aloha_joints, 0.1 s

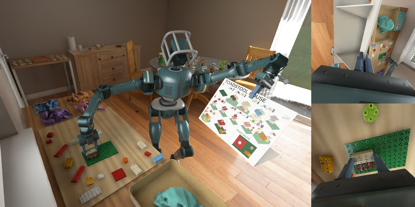R joints 80 75 -86 65 -90 83 -37, 436 -599 50, 1 0 -100, -45 89 0, 57. L joints 132 38 -112 49 139 -100 34, 542 279 429, 13 -48 -87, 24 -83 50, 3. Torso joints 296. Base. Camera 1244 -352 828, -85 15 -50, 15 99 3
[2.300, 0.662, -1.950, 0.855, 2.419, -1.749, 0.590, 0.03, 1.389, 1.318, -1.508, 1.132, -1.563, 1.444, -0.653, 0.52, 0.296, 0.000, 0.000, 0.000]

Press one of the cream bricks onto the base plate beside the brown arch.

[2.301, 0.662, -1.948, 0.854, 2.421, -1.748, 0.590, 0.00, 1.384, 1.310, -1.507, 1.112, -1.553, 1.442, -0.666, 0.41, 0.296, 0.000, 0.000, 0.000]
